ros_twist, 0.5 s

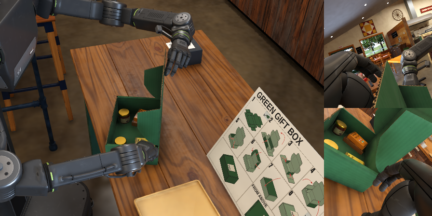R 515 -207 882, 6 20 -98, 31 93 21, 44, tips 13 11 104, 20 68 106, 5 68 105, -8 34 56, -18 33 50. L 574 4 1069, -28 -64 -71, -24 77 -60, 47, tips 12 -11 105, 20 -70 106, 5 -70 105, -9 -34 55, -18 -33 50. Base. Camera 603 -988 1759, -4 76 -64, 100 7 3

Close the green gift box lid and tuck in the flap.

right_twist: {linear: {x: 0.064, y: 0.049, z: 0.017}, angular: {x: -0.32, y: 0.09, z: 0.18}}
right_gripper: {position: 0.033}
right_thumb: {thumb_x: -0.001, thumb_y: 0.010, thumb_z: 0.000}
right_index: {index_x: -0.001, index_y: -0.014, index_z: 0.000}
right_middle: {middle_x: 0.000, middle_y: -0.010, middle_z: 0.000}
right_ring: {ring_x: 0.000, ring_y: 0.000, ring_z: 0.000}
right_little: {little_x: 0.000, little_y: 0.000, little_z: 0.000}
left_twist: {linear: {x: -0.174, y: -0.006, z: -0.021}, angular: {x: 0.47, y: -0.12, z: -0.17}}
left_gripper: {position: 0.049}
left_thumb: {thumb_x: 0.000, thumb_y: 0.008, thumb_z: -0.001}
left_index: {index_x: 0.000, index_y: 0.000, index_z: 0.000}
left_middle: {middle_x: 0.000, middle_y: -0.003, middle_z: 0.000}
left_ring: {ring_x: 0.000, ring_y: 0.000, ring_z: 0.000}
left_little: {little_x: 0.002, little_y: 0.001, little_z: 0.000}
cmd_vel: {linear: {x: 0.000, y: 0.000}, angular: {z: 0.000}}
